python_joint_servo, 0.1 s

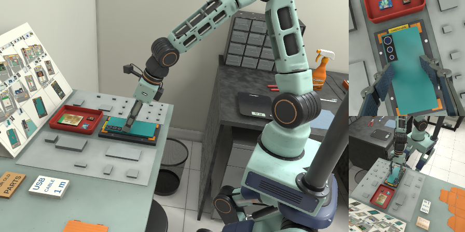R joints 27 27 54 119 -46 31 36, 509 157 867, 33 12 -94, 35 -94 1, 61. Torso joints 253. Base. Camera 52 847 1444, 33 -77 -55, -88 -46 11
arm.servo_j([0.475, 0.476, 0.942, 2.071, -0.800, 0.542, 0.631])
arm.gripper.move(0.061)
torso.move(0.253)
base.move(0.000, 0.000, 0.000)

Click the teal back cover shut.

arm.servo_j([0.497, 0.467, 0.957, 2.083, -0.780, 0.540, 0.613])
arm.gripper.move(0.084)
